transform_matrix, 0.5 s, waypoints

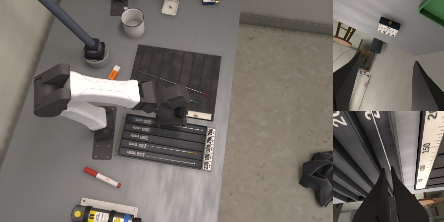R 289 -270 24, 43 -7 -90, 13 99 -1, 9. L 301 296 123, 72 -2 -70, -12 98 -15, 75. Camera 303 -595 1032, -2 35 -94, 100 4 -1
right matrix: -0.892 0.130 0.433 0.289 0.110 0.991 -0.070 -0.270 -0.439 -0.014 -0.899 0.024; gripper: 0.009
left matrix: -0.688 -0.120 0.716 0.301 -0.191 0.981 -0.019 0.296 -0.701 -0.150 -0.698 0.123; gripper: 0.075

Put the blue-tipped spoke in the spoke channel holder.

right matrix: -0.886 0.130 0.445 0.278 0.112 0.992 -0.065 -0.266 -0.450 -0.007 -0.893 0.104; gripper: 0.055
